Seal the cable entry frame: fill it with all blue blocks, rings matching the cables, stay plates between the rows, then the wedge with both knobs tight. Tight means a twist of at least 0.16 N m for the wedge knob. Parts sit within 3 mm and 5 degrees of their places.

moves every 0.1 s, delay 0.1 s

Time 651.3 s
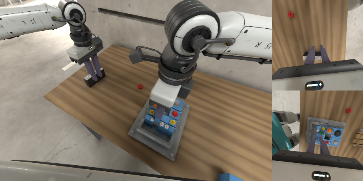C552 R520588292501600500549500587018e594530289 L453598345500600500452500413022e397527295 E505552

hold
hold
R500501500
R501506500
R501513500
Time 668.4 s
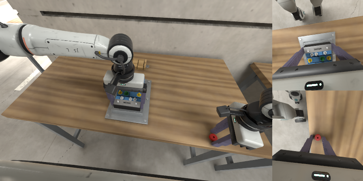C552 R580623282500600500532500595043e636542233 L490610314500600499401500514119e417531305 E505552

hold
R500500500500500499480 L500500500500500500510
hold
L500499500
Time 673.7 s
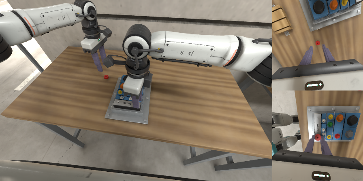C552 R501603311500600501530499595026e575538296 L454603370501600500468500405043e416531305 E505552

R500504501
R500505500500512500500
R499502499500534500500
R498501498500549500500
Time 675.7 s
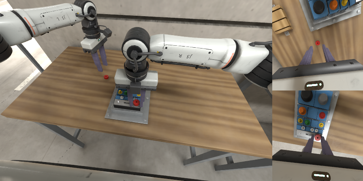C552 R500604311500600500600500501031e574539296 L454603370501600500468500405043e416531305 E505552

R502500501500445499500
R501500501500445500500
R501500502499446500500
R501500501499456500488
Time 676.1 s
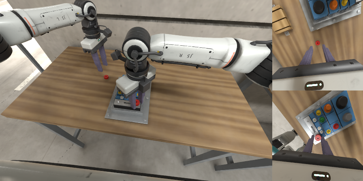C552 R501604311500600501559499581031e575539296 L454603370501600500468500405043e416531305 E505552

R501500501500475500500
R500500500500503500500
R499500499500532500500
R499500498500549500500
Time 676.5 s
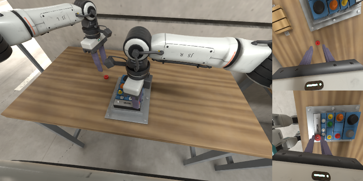C552 R501604311500600500543500590026e574539296 L454603370501600500468500405043e416531305 E505552

R499500499501554500492
R498500499501555500500
R498500499500555500500
R498500500500555500500
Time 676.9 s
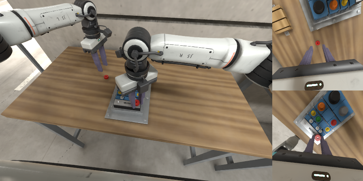C552 R501604311500600500591500541026e574539296 L454603370501600500468500405043e416531305 E505552

R498500500500555500500
R498500500500555500500
R498500501500555500500
R499500501500544500510
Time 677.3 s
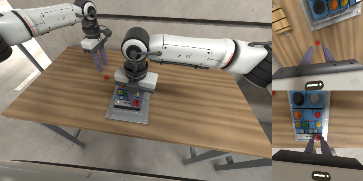C552 R500604311500600500588500452026e573540296 L454603370501600500468500405043e416531305 E505552

R499500501500525500505
R500500500500497500500
R501500499500468500500
R502500499500451500500
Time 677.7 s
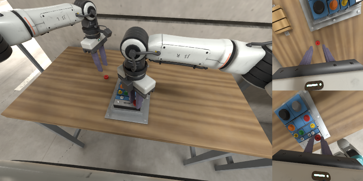C552 R499604311500600500577500436033e573540296 L454603370501600500468500405043e416531305 E505552

R502500499500446500500
R502500500500445500500
R502500500500445500500
R502500501500445500500
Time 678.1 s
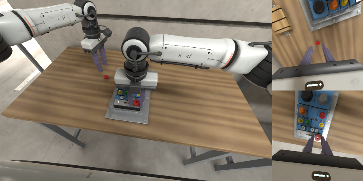C552 R500604311500600500600500501031e574540296 L454603370501600500468500405043e416531305 E505552

R502500501500445500500
R502500501500446500500
R501500501500446500500
R501500501500456500488
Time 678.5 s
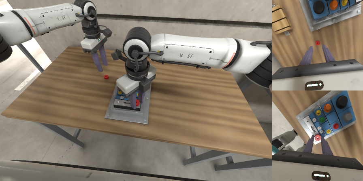C552 R501604311500600500559500580031e575539296 L454603370501600500468500405043e416531305 E505552

R500500501500475500500
R500500501500490500500
hold
hold
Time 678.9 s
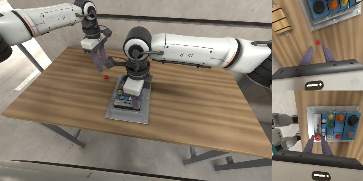C552 R501604312500600500530500596031e575539296 L454603370501600500468500405043e416531305 E505552

hold
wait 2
R500500499500523500490
R499500498500546500500
R499500498500554500500
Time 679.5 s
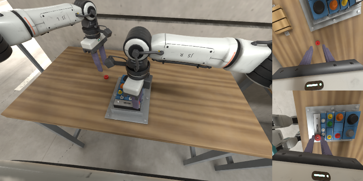C552 R501604311500600500551500586027e575539296 L454603370501600500468500405043e416531305 E505552

R498500499500554500500
R498500499500554500500
R498500499500555500500
R498500500501555500500
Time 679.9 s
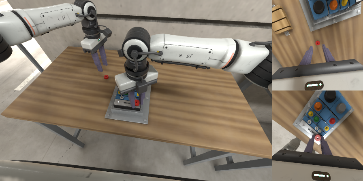C552 R501604311500600500595500532027e574540296 L454603370501600500468500405043e416531305 E505552

R498500500501555500500
R498500501500555500500
R498500501500552500510
R499500501500535500504
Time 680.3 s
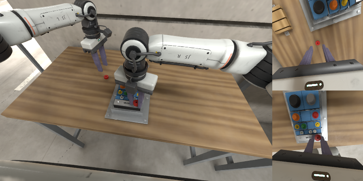C552 R500604311500600500583500444027e573540296 L454603370501600500468500405043e416531305 E505552

R500500500500512500500
R501500500500482500500
R502500499500458500500
R502500499500447500500
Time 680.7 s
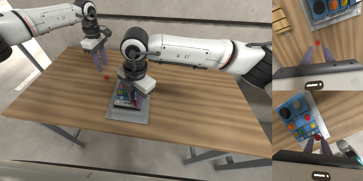C552 R500604311500600500577500436031e573540296 L454603370501600500468500405043e416531305 E505552

R502500500500445500500
R502500500500445500500
R502500500500445500500
R502500501500446500500
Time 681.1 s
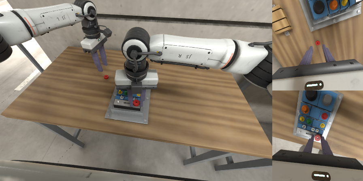C552 R501604311500600500598500522031e574540296 L454603370501600500468500405043e416531305 E505552

R501500501500446500500
R501500501500445500500
R501500501500448500488
R501500501500465500500
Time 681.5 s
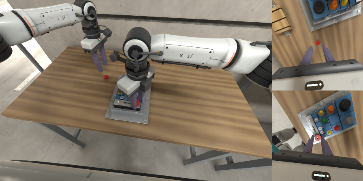C552 R501604311500600500551500586031e575539296 L454603370501600500468500405043e416531305 E505552

R500500501500488500500
R500500500500518500500
R499500499500542500500e500497500
R499500498500553500500
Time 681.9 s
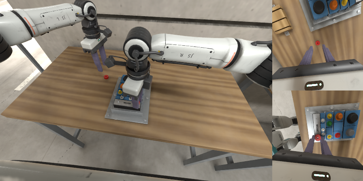C552 R501604312500600500543500590025e575539296 L454603370501600500468500405043e416531305 E505552

R498500498500555500500
R498500499500555500500
R498500500500555500500
R498500500500555500500
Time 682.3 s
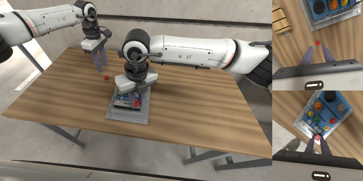C552 R500605311500600500598500522025e574539296 L454604370501600500468500405043e416531305 E505552

R498500500501555500500
R498500501501554500500
R499500501500551500510
R499500501500535500506
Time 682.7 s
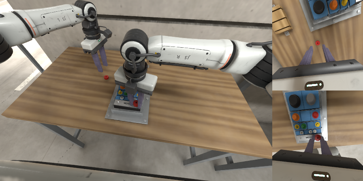C552 R500605311500600500583500444025e573540296 L454604370501600500468500405043e416531305 E505552

R500500501500513500500
R501499500500483500500
R501499499500458500500
R502500499500447500500
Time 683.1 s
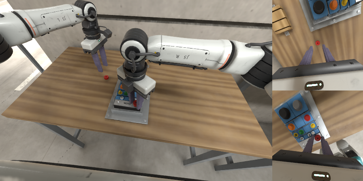C552 R500605311500600500577500436031e573540296 L454604370501600500468500405043e416531305 E505552

R502500499500445500500
R502500500500445500500
R502500500500445500500
R502500501500445500500
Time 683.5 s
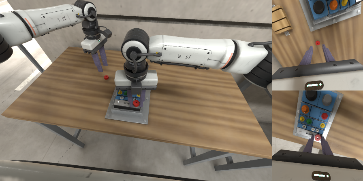C552 R500605311500600500599500511031e574539296 L454604370501600500468500405043e416531305 E505552

R502500501500445500500
R501500501500445500500
R501500501500449500488
R501501501500466500500
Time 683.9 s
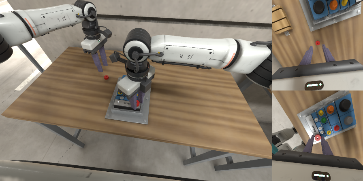C552 R501605311500600501551499586031e575539296 L454604370501600500468500405043e416531305 E505552

hold
R500500500500517500500
R499500499500542500500
R499500499500553500500
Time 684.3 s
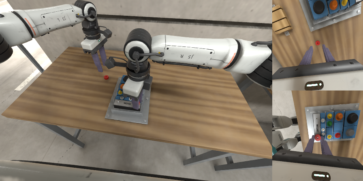C552 R501605311500600501550499586027e575539296 L454604370501600500468500405043e416531305 E505552

R498500499500555500491
R498500499500555500500
R498500499500555500500
R498500500500555500500
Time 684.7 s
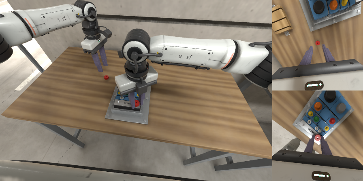C552 R501605311500600500598500522027e574540296 L454604370501600500468500405043e416531305 E505552

R498499500500555500500
R498499501500555500500
R498499501500551500510
R499499501501535500504
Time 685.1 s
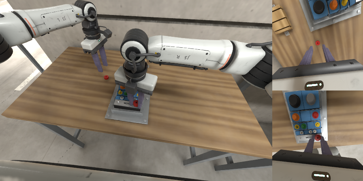C552 R500605311500600500583499444027e573540296 L454604370501600500468500405043e416531305 E505552

R500499500501516500500
R500499500500505500500
hold
R500500500
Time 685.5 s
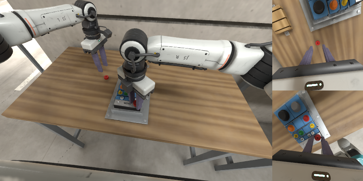C552 R499605311500600500567500426037e573540296 L454604370501600500468500405043e416531305 E505552

hold
hold
hold
R501500499500477500500
R502500499500454500500
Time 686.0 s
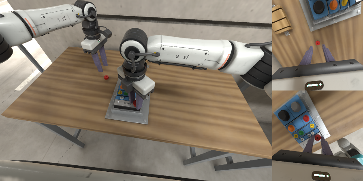C552 R499605311500600500570500429031e573540296 L454604370501600500468500405043e416531305 E505552

R502500500500446500500
R502500500500446500500
R502500500500446500500
R502500500500445500500
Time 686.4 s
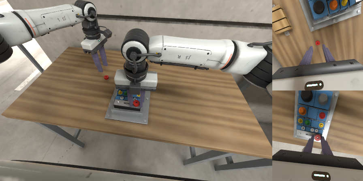C552 R501605311500600501599500511031e574540296 L454604370501600500468500405043e416531305 E505552

R501500500499445500500
R501500501499445500500
R501500502500445500500
R502500502500449500488
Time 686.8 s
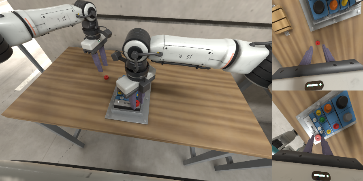C552 R501605311500600500559500581031e575539296 L454604370501600500468500405043e416531305 E505552

R501500501500465500500
R500500500500487500500
R500500499500518500500
R499500498500543500500
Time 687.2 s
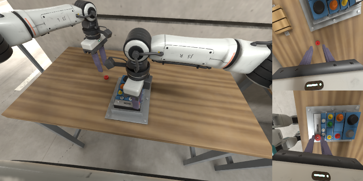C552 R501605311500600500542500591026e575539296 L454604370501600500468500405043e416531305 E505552

R499500498500553500500
R498500498500554500500
R498500499500555500500
R498500499500555500500
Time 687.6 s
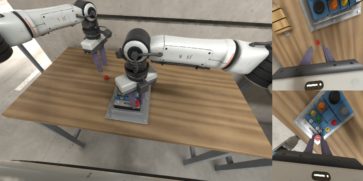C552 R501605311500600500595500532026e574540296 L454604370501600500468500405043e416531305 E505552

R498500500500555500500
R498500500500555500500
R498500501501555500500
R498500501501551500510
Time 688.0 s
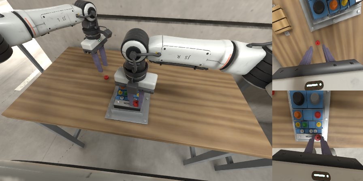C552 R500605311500600500592500461026e573540296 L454604370501600500468500405043e416531305 E505552

R499500501500535500505
R500500501500513500500
R501500500500482500500
R502500499500458500500
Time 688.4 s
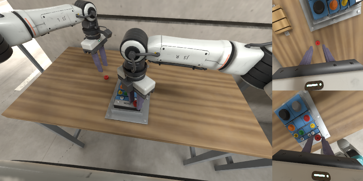C552 R500605311500600500577500436035e573541296 L454604370501600500468500405043e416531305 E505552

R502500499500447500500
R502500499500445500500
R502500500500445500500
R502500501500445500500
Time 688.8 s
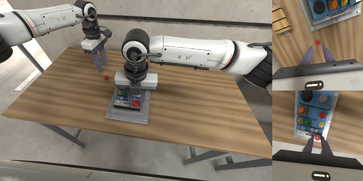C552 R501605311500600500599500512031e574540296 L454604370501600500468500405043e416531305 E505552

R501500501500445500500
R501500501500445500500
R502500501500446500500
R502500501500449499488
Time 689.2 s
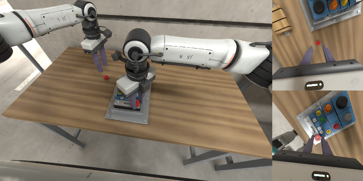C552 R501605311500600501559500581031e575539296 L454604370501600500468500405043e416531305 E505552

R501500501500465499500
R500500500499487500500
R500500499500518500500
R499500498500543500500
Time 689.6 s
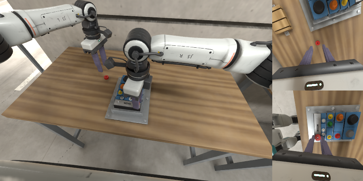C552 R501605311500600500543499590026e575539296 L454604370501600500468500405043e416531305 E505552

R498500498500553500492
R498500499500554501500
R498500499500555501500
R498500500500555501500
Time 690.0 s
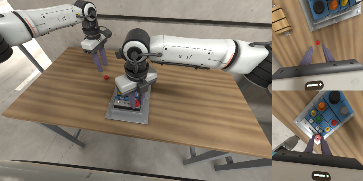C552 R501605311500600500591500542026e574540296 L454604370501600500468500405043e416531305 E505552

R498500500500555500500
R498500501501555500500
R498500501501555501500
R498500501501551501510
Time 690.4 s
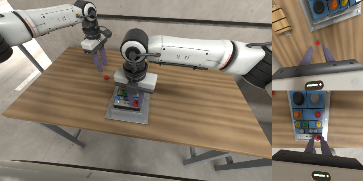C552 R500605311500600500588500452026e573540296 L454604370501600500468500405043e416531305 E505552

R499500501500535500505
R500500501500513500500
R501500500500482500500
R502500499500458500500
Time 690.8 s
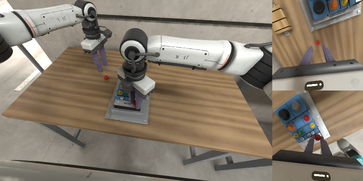C552 R500605311500600500577500436031e573541296 L454604370501600500468500405043e416531305 E505552

R502500499500447500500
R502500500500445500500
R502500500500445500500
R502500500500445500500
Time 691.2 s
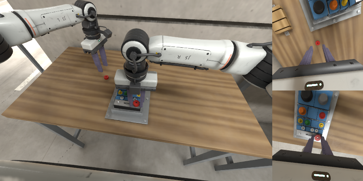C552 R501605311500600500599500512031e574540296 L454604370501600500468500405043e416531305 E505552

R501500501500445500500
R501500501500445500500
R501500501500446500500
R502500501499449500488
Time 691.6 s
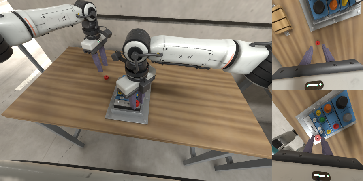C552 R501605311500600501567499574031e574540296 L454604370501600500468500405043e416531305 E505552

R501500501499465500500
R500500501500484500500
R500500500500495500500
hold
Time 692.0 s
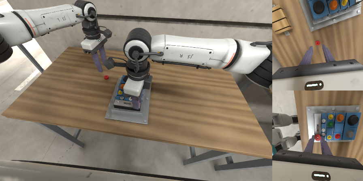C552 R501605312500600500530500595027e575539296 L454604370501600500468500405043e416531305 E505552

hold
R500500500500500500491
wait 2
R500500499500523500500
R499500498500546500500
R499500498500554500500
